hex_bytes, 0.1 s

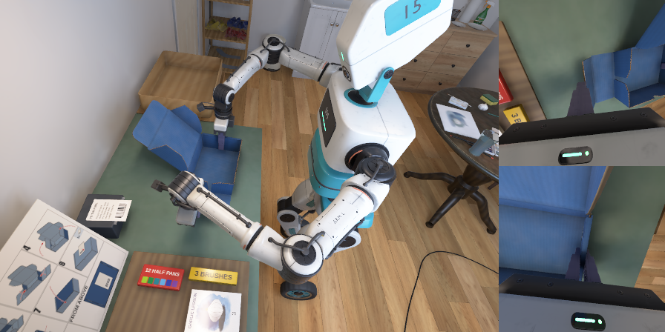R -29 802 825, 0 100 1, 11 -1 99, 9. L -87 759 455, 3 95 30, 11 -30 95, 0. Base. Camera 826, 8 74 66, 99 -11 0

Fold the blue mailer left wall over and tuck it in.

800800800800800800FFF7DC74B85B8B77F97F7FFF800800800
